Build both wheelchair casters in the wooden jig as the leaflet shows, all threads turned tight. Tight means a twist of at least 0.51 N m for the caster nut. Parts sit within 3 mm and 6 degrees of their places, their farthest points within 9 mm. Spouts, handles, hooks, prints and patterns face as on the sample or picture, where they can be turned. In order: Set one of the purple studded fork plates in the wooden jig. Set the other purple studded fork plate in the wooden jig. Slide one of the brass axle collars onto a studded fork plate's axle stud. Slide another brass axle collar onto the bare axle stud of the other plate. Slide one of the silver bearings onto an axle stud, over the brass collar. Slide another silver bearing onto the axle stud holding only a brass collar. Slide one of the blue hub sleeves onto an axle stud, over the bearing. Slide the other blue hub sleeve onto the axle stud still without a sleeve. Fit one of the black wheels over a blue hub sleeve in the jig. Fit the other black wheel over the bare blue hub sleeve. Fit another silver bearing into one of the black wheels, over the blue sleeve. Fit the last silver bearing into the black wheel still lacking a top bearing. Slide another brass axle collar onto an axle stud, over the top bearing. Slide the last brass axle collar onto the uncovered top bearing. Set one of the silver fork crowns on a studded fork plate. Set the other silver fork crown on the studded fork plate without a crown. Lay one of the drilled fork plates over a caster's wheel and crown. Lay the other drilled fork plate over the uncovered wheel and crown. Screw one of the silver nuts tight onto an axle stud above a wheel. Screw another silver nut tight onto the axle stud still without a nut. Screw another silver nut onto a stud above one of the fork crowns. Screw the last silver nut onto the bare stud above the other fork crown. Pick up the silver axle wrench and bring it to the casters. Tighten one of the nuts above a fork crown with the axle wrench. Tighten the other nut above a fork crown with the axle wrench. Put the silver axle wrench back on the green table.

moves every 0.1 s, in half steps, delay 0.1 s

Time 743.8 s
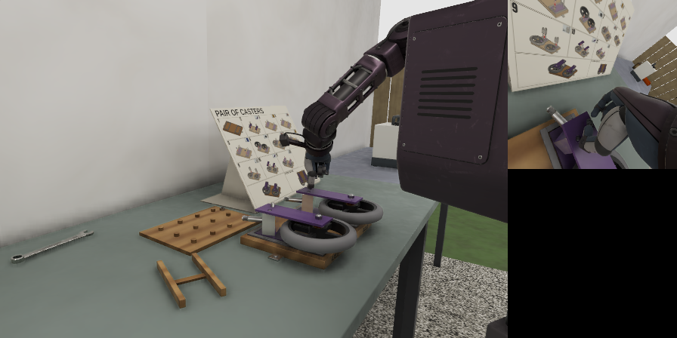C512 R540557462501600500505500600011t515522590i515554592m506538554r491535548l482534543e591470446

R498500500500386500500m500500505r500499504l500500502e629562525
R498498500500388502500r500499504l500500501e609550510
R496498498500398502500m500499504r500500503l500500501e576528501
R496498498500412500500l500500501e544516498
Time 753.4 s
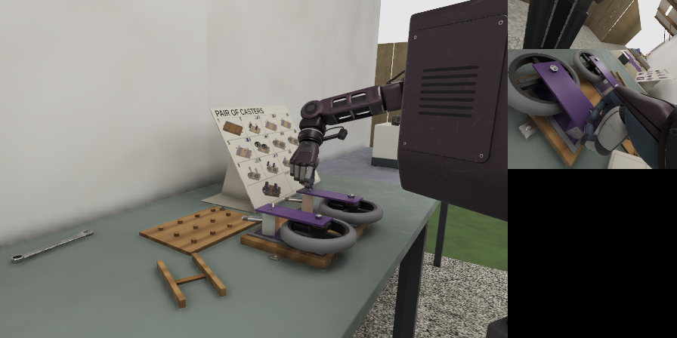C512 R539557460500600501460501408004t514525590i515547592m506537562r492534555l482533550e600496452

R500500502500608502500t500507498i501493497r500500497l501500498
R502500502500610502500t500506498i501492496m500500497l501500498e578458497
R502500500498596502500r500500498
R502500500498582502500m500500497r500500498l500500498e523436492
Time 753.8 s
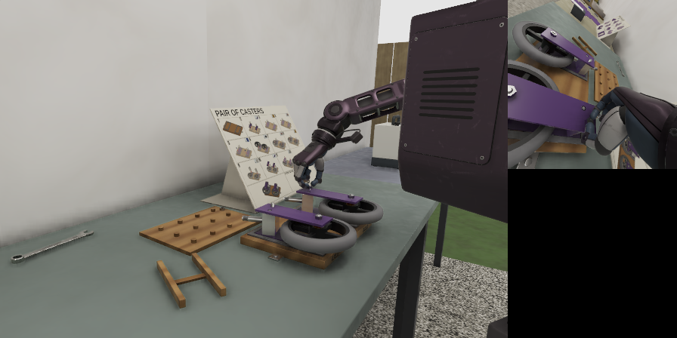C512 R539557461501600501406501465003t514527590i515548592m506537558r492534552l483533547e617488452

R502500500500568502500r499500498l500500498e501436492
R502500500500558500500m500500497r499500498e485432489
R500500498500544500500e473438488
R500500498500532500500m500500498r500501498l500501498e461442487
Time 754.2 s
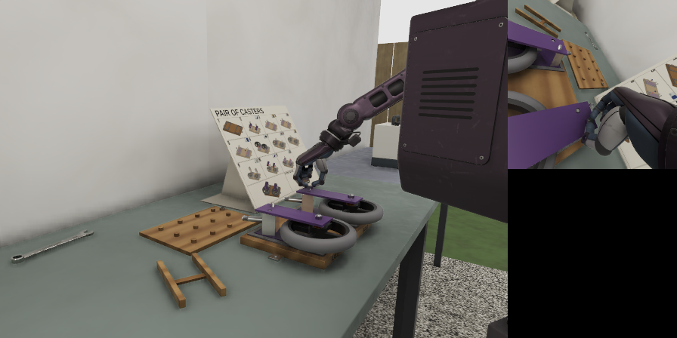C512 R539557461500600501400500503003t514527590i515548592m506537555r491534550l482533545e617478450

R502500498500528500500t501504498i502493496m500501498e465452487
R502502496498534500500t500502499i501495497e506500499
R502502496498544500500m499500500r500501499l500501500
R504500498500558500500m500500502r500501500e560586517
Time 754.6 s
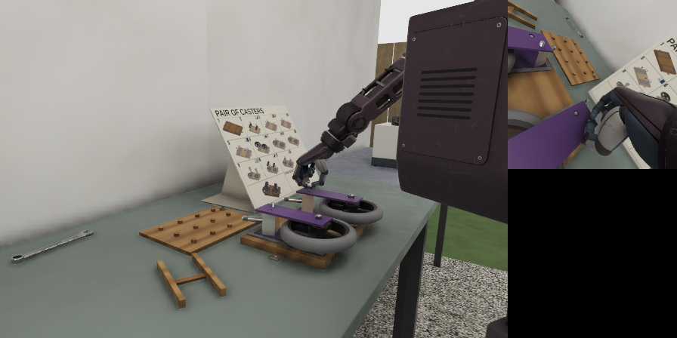C512 R539557461501600500405501530003t514527590i515548592m506538553r492535548l482534544e615473449

R504500502502572500500t501503500i501493497
R504500502502588500500i501493496m500500501
R504500498502602502500t501504499i502492496m500500499r500500499l500500499e465536507
R504500496500612502500t501505498i502492495e436512506
